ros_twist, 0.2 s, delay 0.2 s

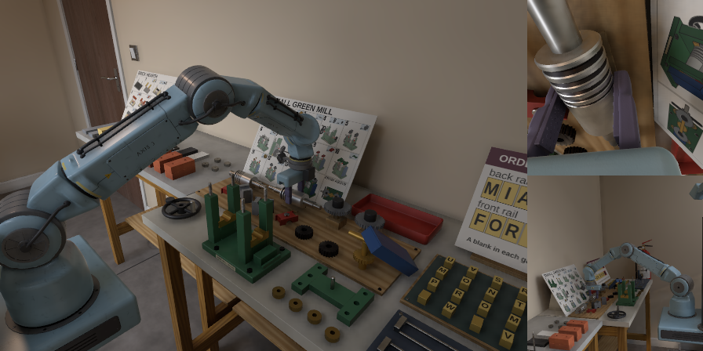R 698 -116 894, 1 0 -100, 100 0 1, 42. Base. Camera 0 -670 1369, 64 64 -42, 71 -71 -1

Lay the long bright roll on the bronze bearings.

twist: {linear: {x: -0.094, y: -0.012, z: 0.213}, angular: {x: -0.01, y: -0.18, z: 0.00}}
gripper: {position: 0.033}
cmd_vel: {linear: {x: 0.000, y: 0.000}, angular: {z: 0.00}}
